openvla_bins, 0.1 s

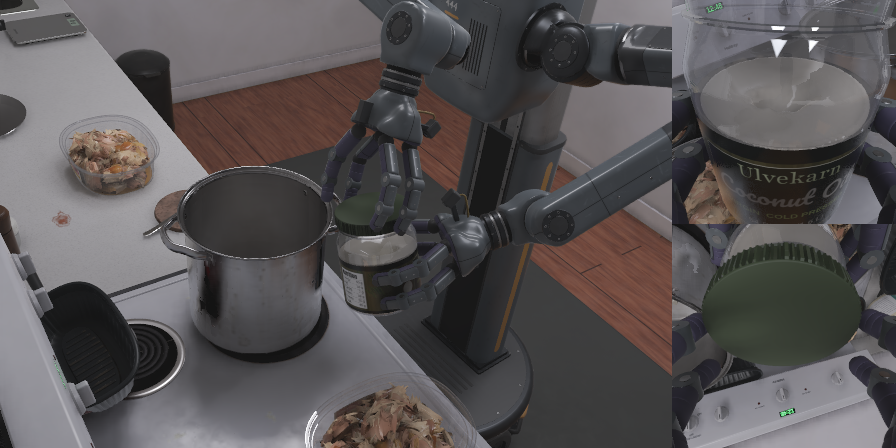R 41 -25 1114, -27 94 20, 52 32 -80, 120, tips 22 -69 176, 22 70 176, -22 69 176, -22 -69 176. L 69 73 1173, -95 33 1, -14 -43 89, 106, tips 22 63 176, 22 -62 177, -22 -63 176, -22 64 176. Camera 1006, 6 -79 -61

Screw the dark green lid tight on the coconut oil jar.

129 124 127 133 112 115 202 128 128 128 128 128 128 128 128 128 128 128 128 128 128 128 128 128 128 155 128 128 128 128 128 128 128 128 128 128 128 128
